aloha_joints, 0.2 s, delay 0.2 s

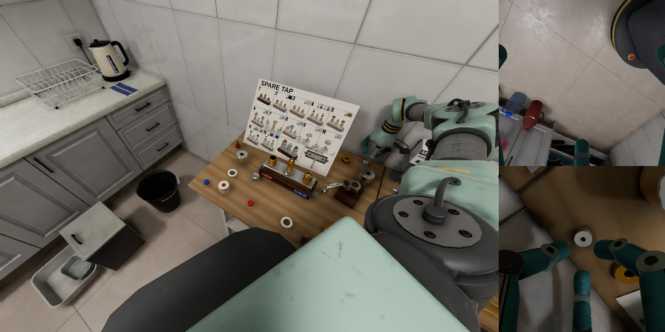R joints 68 82 -105 44 -85 70 65, 287 -784 56, 3 -6 -100, 61 79 -3, 28, tips 0 -22 147, 19 11 147, -19 11 146. L joints 113 77 -90 123 -123 134 -91, 344 383 338, 0 0 -100, 0 -100 0, 142, tips 0 82 147, 71 -41 147, -71 -41 147. Torso joints 401. Base. Head -32 50. Camera 89 -42 651, 54 -34 -77, -53 -85 0
[1.973, 1.336, -1.564, 2.145, -2.141, 2.346, -1.590, 1.00, 0.000, 0.082, 0.147, 0.071, -0.041, 0.147, -0.071, -0.041, 0.147, 1.181, 1.423, -1.826, 0.763, -1.480, 1.219, 1.138, 0.20, 0.000, -0.022, 0.147, 0.019, 0.011, 0.147, -0.019, 0.011, 0.146, 0.401, 0.000, 0.000, 0.000, -0.554, 0.874]

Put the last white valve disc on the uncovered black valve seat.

[1.973, 1.336, -1.564, 2.145, -2.141, 2.346, -1.590, 1.00, 0.000, 0.082, 0.147, 0.071, -0.041, 0.147, -0.071, -0.041, 0.147, 1.045, 1.346, -1.813, 0.648, -1.325, 1.150, 1.077, 0.20, 0.000, -0.022, 0.147, 0.019, 0.011, 0.147, -0.019, 0.011, 0.146, 0.401, 0.000, 0.000, 0.000, -0.554, 0.874]
